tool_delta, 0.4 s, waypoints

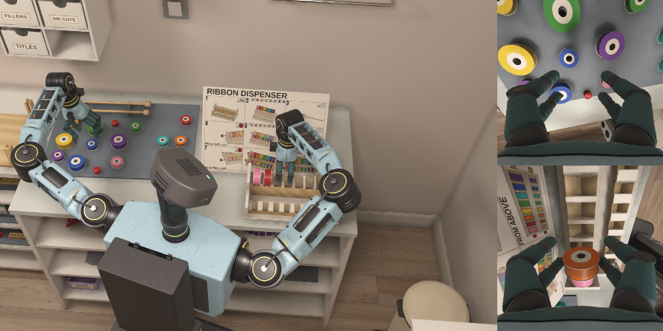R 149 1416 1150, 0 100 0, -8 0 -100, 66, tips 19 -41 131, 19 41 131, -19 36 132, -19 -32 131. L -522 1433 1320, 19 98 -3, 98 -20 -10, 57, tips 19 37 131, 19 -37 131, -19 -37 131, -19 37 131. Base. Camera 1544, 2 77 64, 100 -2 0

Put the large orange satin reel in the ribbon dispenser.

R500500505500500500501t500499500i500500500m500485498r500515497 L524398512521502497501t500500500m500500500r500500500 B500500500
